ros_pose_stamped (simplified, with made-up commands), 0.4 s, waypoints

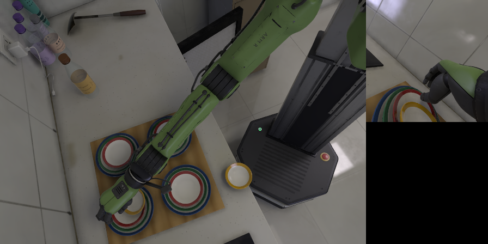R 655 -444 480, 44 -17 -88, 82 -32 47, 23, tips 15 27 125, 23 66 125, 6 66 125, -10 41 66. Base. Camera 570 -157 1254, -31 -29 -90, -48 87 -11
pose: {position: {x: 0.6548, y: -0.4435, z: 0.4802}, orientation: {x: 0.802, y: 0.545, z: 0.137, w: 0.202}}
gripper: {position: 0.0235}
thumb: {thumb_x: 0.0146, thumb_y: 0.0272, thumb_z: 0.1249}
index: {index_x: 0.0232, index_y: 0.0658, index_z: 0.1252}
middle: {middle_x: 0.0059, middle_y: 0.0656, middle_z: 0.1250}
ring: {ring_x: -0.0100, ring_y: 0.0408, ring_z: 0.0659}
base: {forward: 0.0000, left: 0.0000, turn_left: 0.000}

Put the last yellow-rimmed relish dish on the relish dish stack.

pose: {position: {x: 0.5929, y: -0.4268, z: 0.5150}, orientation: {x: 0.775, y: 0.570, z: 0.163, w: 0.220}}
gripper: {position: 0.0232}
thumb: {thumb_x: 0.0146, thumb_y: 0.0272, thumb_z: 0.1239}
middle: {middle_x: 0.0059, middle_y: 0.0657, middle_z: 0.1249}
ring: {ring_x: -0.0100, ring_y: 0.0408, ring_z: 0.0660}
base: {forward: -0.0002, left: 0.0000, turn_left: 0.000}
